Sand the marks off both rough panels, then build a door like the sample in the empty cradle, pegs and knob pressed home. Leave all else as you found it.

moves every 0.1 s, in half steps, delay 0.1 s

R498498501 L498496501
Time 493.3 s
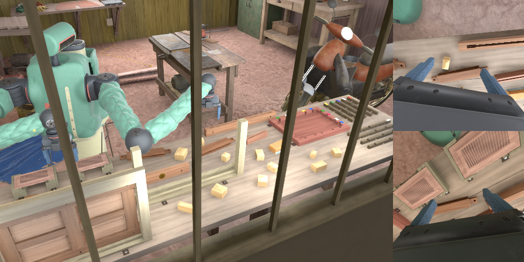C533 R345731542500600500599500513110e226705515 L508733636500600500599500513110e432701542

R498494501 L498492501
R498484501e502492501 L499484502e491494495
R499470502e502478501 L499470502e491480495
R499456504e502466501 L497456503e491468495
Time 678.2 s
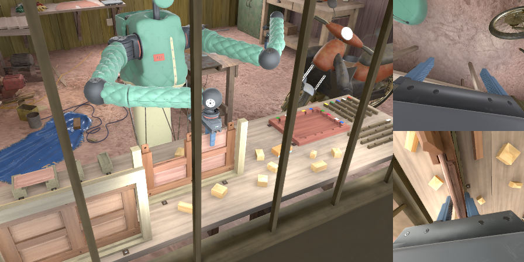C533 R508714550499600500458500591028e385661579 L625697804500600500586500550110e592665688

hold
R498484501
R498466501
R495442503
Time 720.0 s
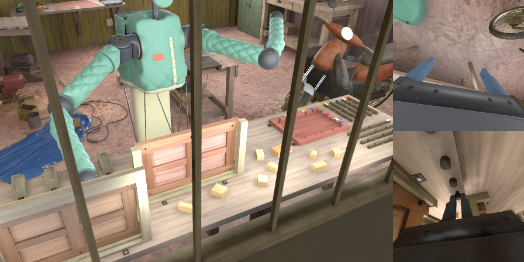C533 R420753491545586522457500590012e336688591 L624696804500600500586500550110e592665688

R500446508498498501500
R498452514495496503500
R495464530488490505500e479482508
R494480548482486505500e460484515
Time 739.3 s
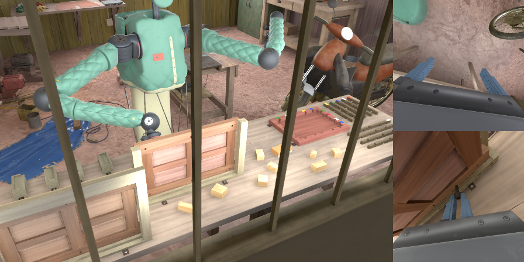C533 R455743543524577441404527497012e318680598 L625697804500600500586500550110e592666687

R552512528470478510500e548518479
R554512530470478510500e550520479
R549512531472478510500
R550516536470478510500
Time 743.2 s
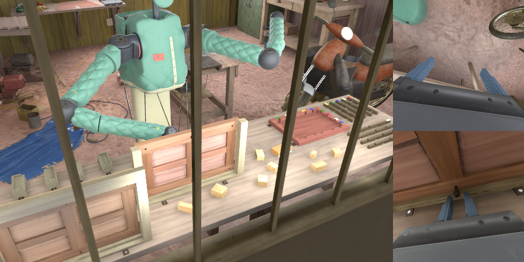C533 R481757550537551422410500457026e339693591 L625697804500600500586500550110e592665688

hold
R500500500500500500474
hold
hold
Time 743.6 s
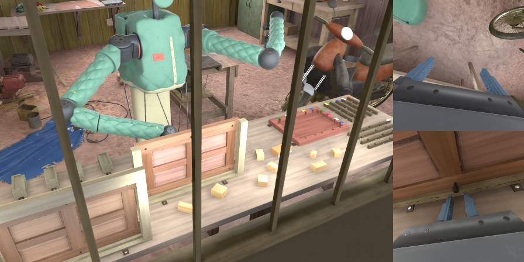C533 R480757551537551422410500457026e338693591 L625697804500600500586500550110e592666687

hold
hold
R499498498
R502498494
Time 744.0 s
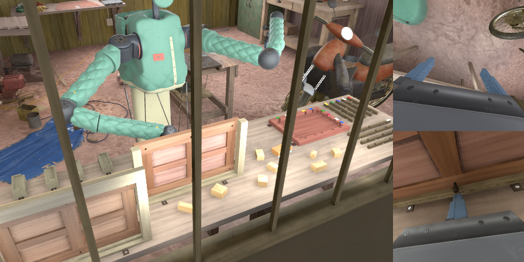C533 R480757551537551422410500457000e338693591 L625697804500600500586500550110e592666688

R503496490
R506496487
R506498485
R507496483
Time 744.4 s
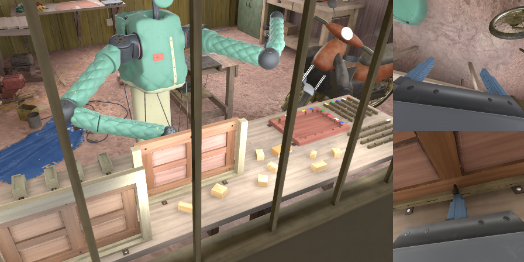C533 R481757549537551422410500457000e339693591 L625697804500600500586500550110e592666687

R509496476
R512498472
R512500472
R510498472
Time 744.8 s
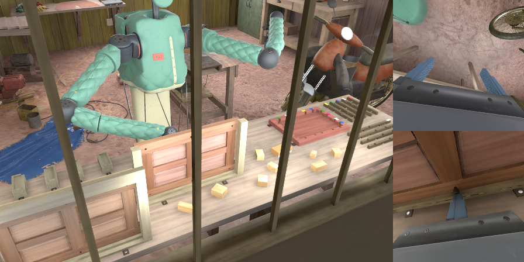C533 R482757548537551423410500457000e340693591 L624697804500600500586500550110e592666687

R510496474
R510494472
R512496468
hold
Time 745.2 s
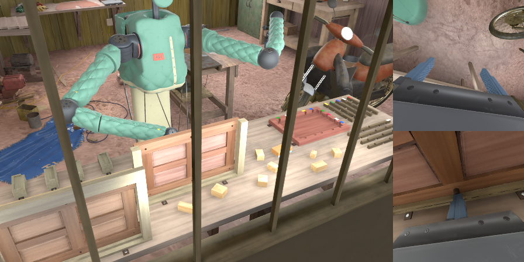C533 R483757546537552423410500456000e341693590 L624697804500600500586500550110e591666687

R510498465
hold
hold
hold
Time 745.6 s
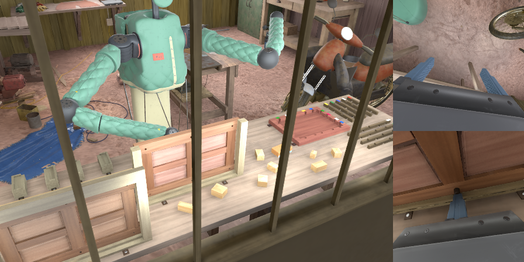C533 R483758546537552423410500456000e342693590 L625697804500600500586500550110e591666687

R507494471
R503494476
R499492489
R493484502
R490474514499502498500
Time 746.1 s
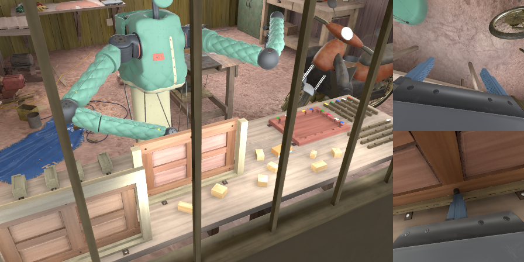C533 R483757546537552423410500457000e341693590 L625697804500600500586500550110e591666687

R485462523503504497500
R479462521510510495500e492480498
R478466512517514492500e494482498
R475478501524518490500
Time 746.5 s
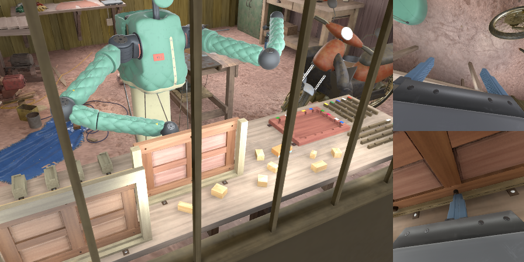C533 R479751549535554424408505462000e338690591 L625697804500600500586500551110e592665688

R471486493528520491528
R467486490528522490500
R463486491528522490500
R455486491528520490500
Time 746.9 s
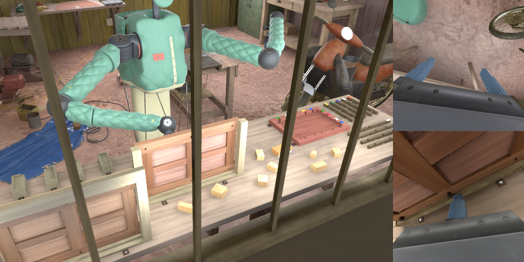C533 R473748548528567431404518478000e334687592 L625697804500600500586500550110e592665687

R451488490528520490500
R446490486528522491500
R444490484528522491500
R441490481528522490500
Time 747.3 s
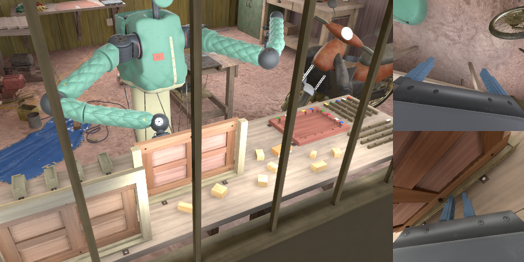C533 R463746545523578442404527498028e327684594 L624697804500600500586500551110e592665688

R440492478528520490500
R438492478528520490500
R438492476528520490500e473486513
R436494471528522491500e476486512
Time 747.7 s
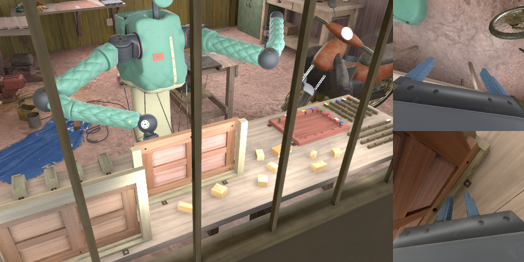C533 R450744540522587456408533520028e318681598 L624697804500600500586500550110e592665687

R434494468529522492500e476486512
R435496466530520490500
R436496462528520490500
R435496458528522490500
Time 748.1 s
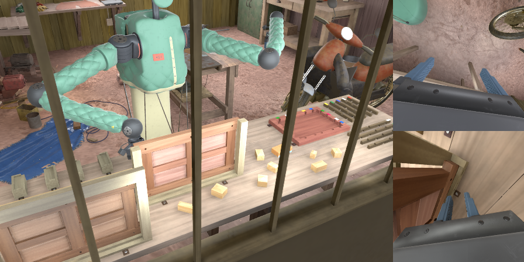C533 R436744533523594473415533541028e310677602 L624697804500600500586500550110e592666687

R438498457528522491500
R439500453528520491500
R442500448528522490500
R444500442528522490500
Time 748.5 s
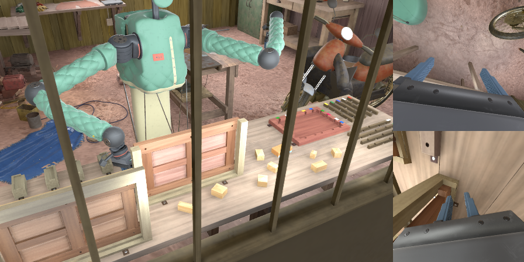C533 R422745522527596489425528560028e307677605 L624696804500600500586500550110e592666687

R449498439526520491500e528506481
R453502434526520491500
R456502429528522491500
R459504426528522491500
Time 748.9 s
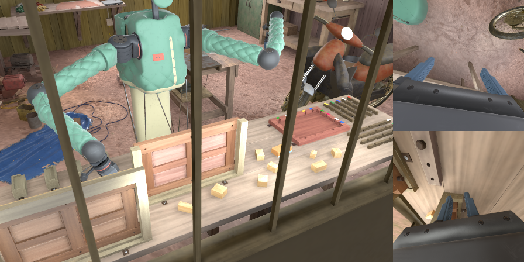C533 R411745508534594505438518576028e310678603 L624696804500600500586500550110e592666687

R466502423526520491500
R473504421526520491500
R478504425523518492500
R486502442516514494500
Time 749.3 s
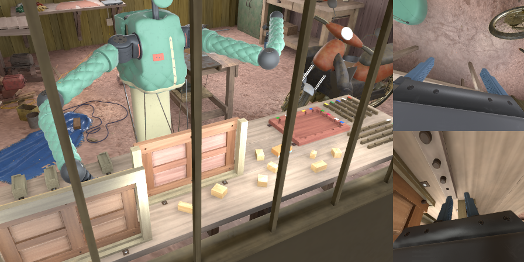C533 R404747490542589518452505587028e323682596 L624696804500600500586500550110e592666688

R493500467509510497500
R496496486
hold
hold
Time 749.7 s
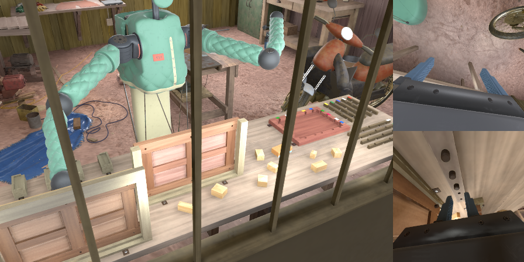C533 R402748483546586522457500590028e335685591 L624696804500600500586500550110e592665688

hold
hold
hold
R503496503
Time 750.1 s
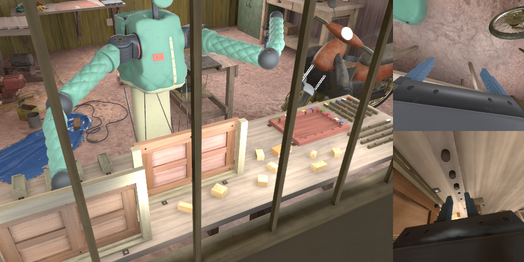C533 R402748483546586521457500590028e335685591 L624696804500600500586500550110e592665688

Re529500488
hold
hold
hold
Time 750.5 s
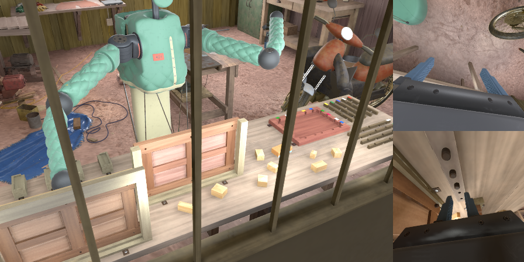C533 R402748483545586521457500590028e335684590 L624696804500600500586500550110e592665688

hold
R501504502
R501512504
R501522504
R501528502
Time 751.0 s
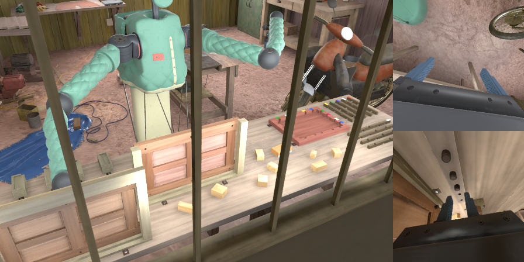C533 R402750483545586521457500590028e335685591 L624696804500600500586500550110e592665688

R501522502
R501512504
hold
R501498504
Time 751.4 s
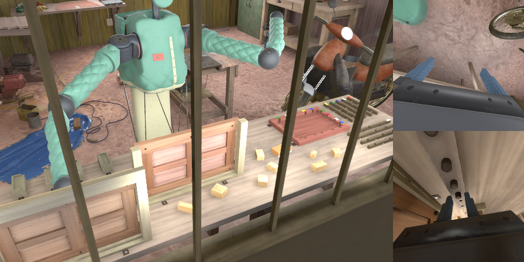C533 R402755483546586521457500590028e337687591 L624696804500600500586500550110e592665688

hold
R501496502500500500472
hold
hold
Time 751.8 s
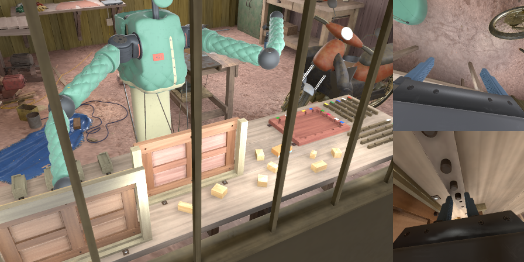C533 R403756483546586521457500590020e337687590 L624696804500600500586500550110e592665688

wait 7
R501494504
hold
R499494504
hold
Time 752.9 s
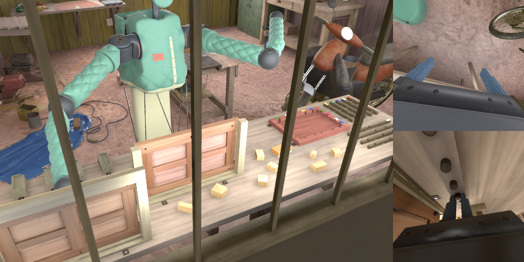C533 R403755483545586521457500590012e337687591 L624696804500600500586500550110e592665688

hold
R501488504
R501478504
R501462504
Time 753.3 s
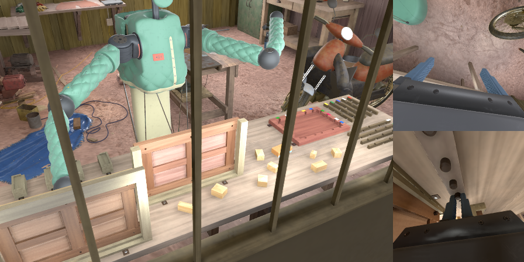C533 R402754483545586521457500590012e336687591 L624696804500600500586500550110e592665688

R501452504e515482490
R501448502498498501500
R499450502495496503500
R500464506490492505500
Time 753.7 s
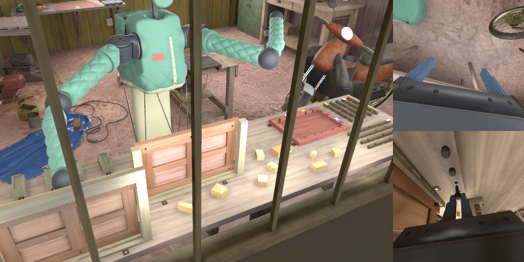C533 R403745483545587521456501590012e334683591 L624696804500600500586500550110e592665688

R502476509482486505500
R503490511475482507500
R504496514472480510500
R509498517472478510500
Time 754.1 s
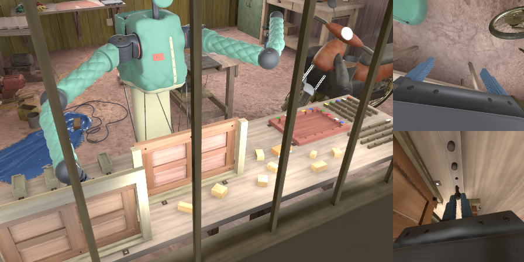C533 R403742484538592512446511584012e329680593 L624696804500600500586500550110e592665688

R511496520472478510500
R514498525470478510500
R511496526470480510500
R514496529470478510500
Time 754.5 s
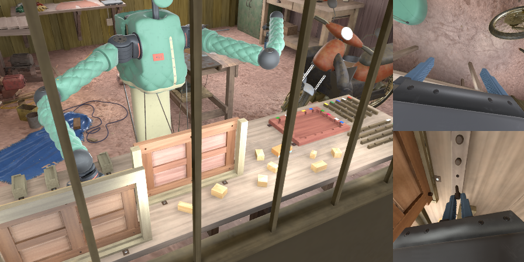C533 R405742489530595497432523570012e321678596 L624696804500600500586500550110e592665688

R516496532472478510500e480490511
R519498535472478510500
R520496537472478510500
R520498539472478510500
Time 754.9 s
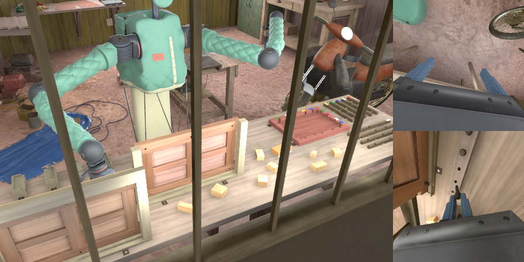C533 R409742495524595481420531551012e313676600 L624696804500600500586500550110e592665688

R522498540472478509500
R522498540472478509500
R523498542470478510500
R524500545470478510500
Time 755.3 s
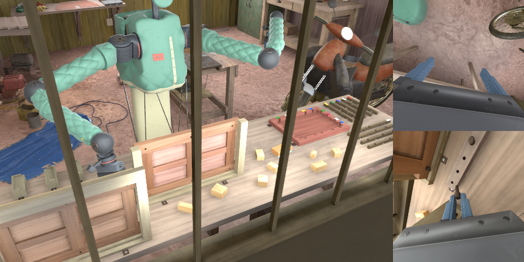C533 R413743503522591464411533530012e306675605 L624696804500600500586500550110e592665687

R526500545472478510500
R527500543472478510500
R526502545470478510500
R526504545470478510500
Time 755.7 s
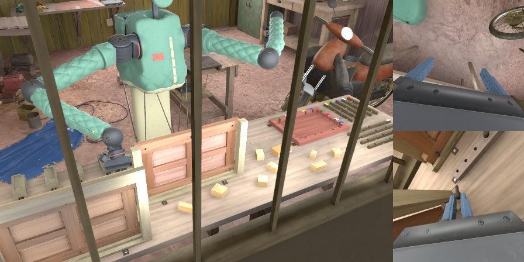C533 R419743512522583448405530507012e302675608 L624696804500600500586500550110e592665687

R526504545472480510500
R526504545472478510500
R526506545470478510500
R527508543471478508500
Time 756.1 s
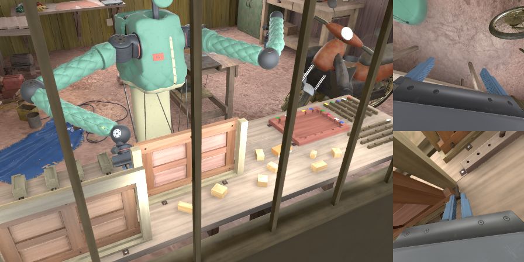C533 R425745522526572435403521486012e299677611 L624696804500600500586500550110e592665687

R525512543472478509500
R523512542472480510500
R524512540472480510500e510514495
R524516532474480509500
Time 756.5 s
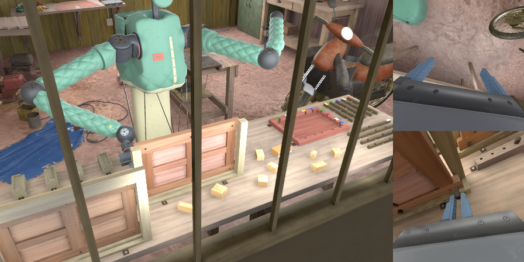C533 R430748531532559426406509467012e298680612 L624696804500600500586500550110e592666687

R522522519479484506500
R517528505489490503500
R513528491493496502500
R510522488
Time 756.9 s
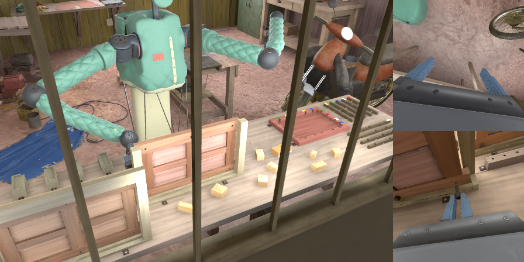C533 R434754534537551422410501457012e299683612 L624697804500600500586500550110e592666687

R504514493
R501502496
R500498500
hold
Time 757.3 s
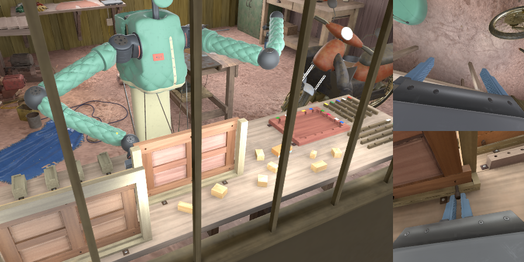C533 R435757532537550422410500457012e301685610 L624697804500600500586500550110e592666687

hold
hold
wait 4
R504496495502500501500
R508496488
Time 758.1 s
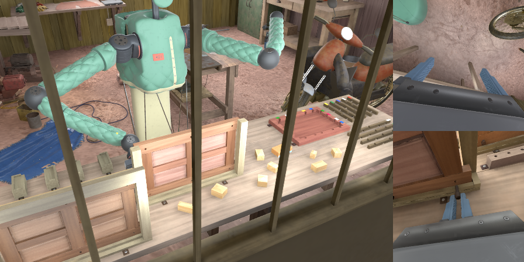C533 R435757532537550422410500457012e301685610 L624697804500600500586500550110e592666687

R513496477
R515498469
R511498478
hold
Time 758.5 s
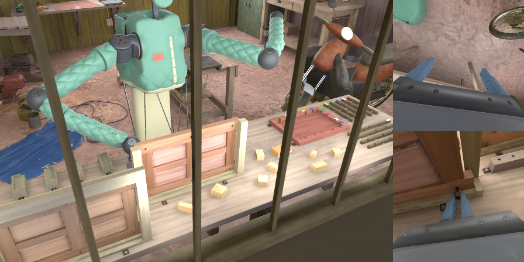C533 R438757526537551423410500457012e305686608 L624697804500600500586500550110e592666687

hold
R502496492
R505496489500502500514
R505496489
R505496491498500499500
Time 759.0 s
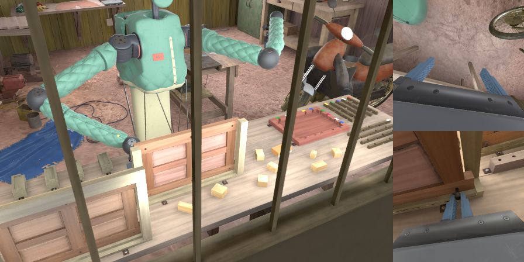C533 R438757526537552423410500457012e305686607 L624696804500600500586500550110e592666687

hold
R498498506
R484496525
R474496540
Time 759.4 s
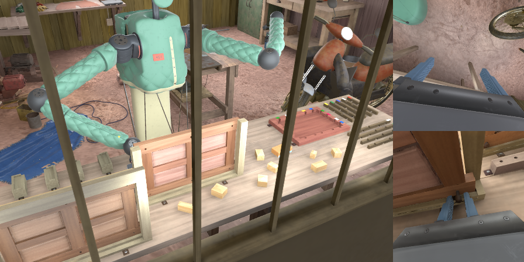C533 R439757524537551422410500457026e306686607 L625697803500600500586500550110e592666687

R480498532
hold
hold
R502498501500500500474
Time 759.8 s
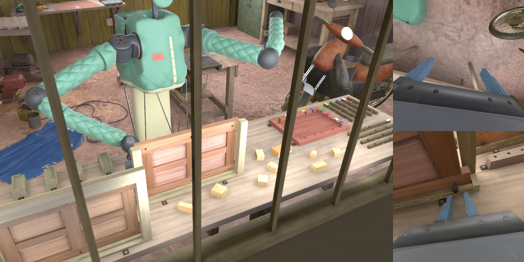C533 R435757530537551422410500457026e302686610 L624696804500600500586500551110e592666687

hold
hold
hold
hold
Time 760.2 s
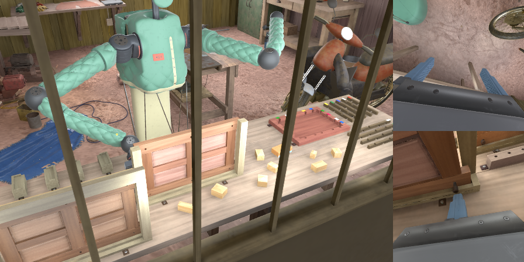C533 R435757530537551422410500457000e302686610 L624697804500600500586500550110e592666687

R501496498
R504496495
R505496491
R505498489
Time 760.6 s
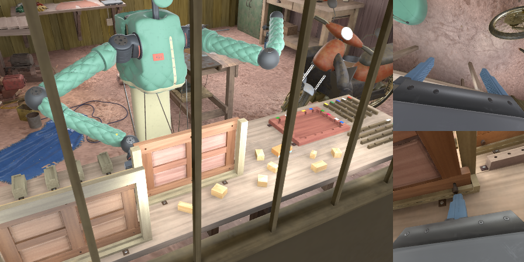C533 R436757529537551422410500457000e302686610 L624696804500600500586500550110e592666687

R506496487
R509494484
R511496478
R512498472
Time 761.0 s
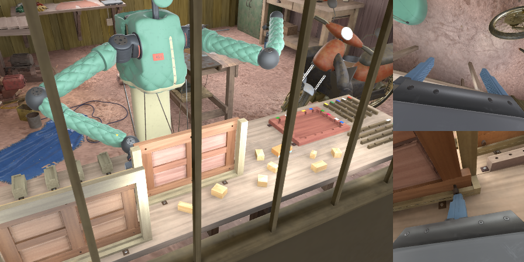C533 R436757528537551422410500457000e303686609 L624696804500600500586500550110e592666687

R514500473
R514498473
R512496474
R512496472
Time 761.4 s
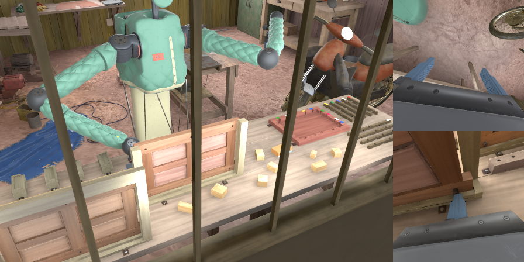C533 R438757525537552423410500457000e305687608 L624697804500600500586500550110e591666687

R515496471
R515498469
R513498469
hold
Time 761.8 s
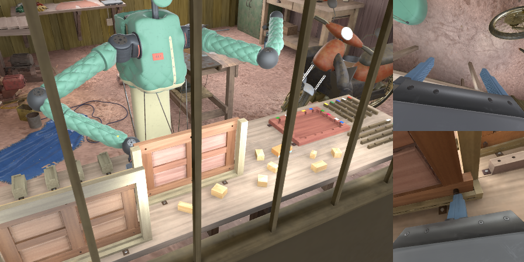C533 R438757525537552423410500457000e306687607 L624696804500600500586500550110e591666687

hold
hold
R510496472
R508494479
R503492490
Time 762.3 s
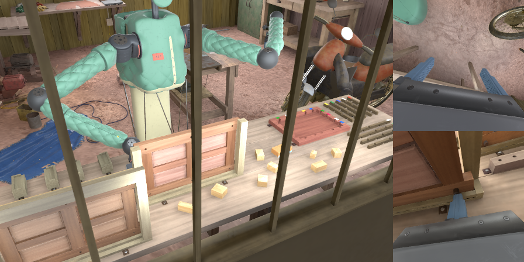C533 R438757525537553423410500457000e306687607 L624697804500600500586500550110e591666687

R495486503
R488474513498502499500
R481462523502506499528
R469458520507512496500
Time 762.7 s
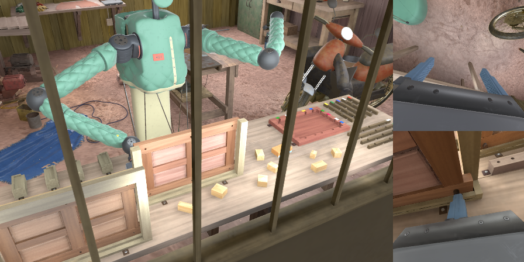C533 R438755525536552423409500458000e304686608 L625697803500600500586500551110e592666687

R462464508512518493500e491480503
R459472496519524493500e496480499
R458478486521528494500e504486495
R461482478521530492500
